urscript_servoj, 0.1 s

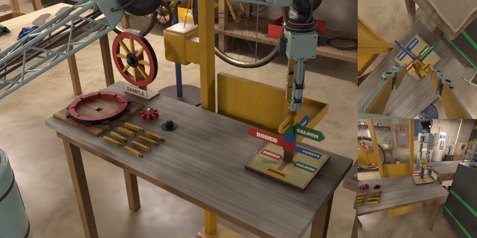R joints 40 58 45 0 77 -167, 836 -665 274, 0 0 -100, -79 -61 0, 67. Torso joints 145. Base. Camera -335 -1205 970, 64 57 -52, 64 -76 -5
servoj([0.6896, 1.0175, 0.7865, -0.0002, 1.3353, -2.9193])
rq_move(158)
set_torso([0.145])
set_base([0.000, 0.000, 0.0000])

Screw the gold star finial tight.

servoj([0.6886, 1.0213, 0.7773, -0.0001, 1.3450, -2.9181])
rq_move(212)
set_base([0.000, 0.000, 0.0001])
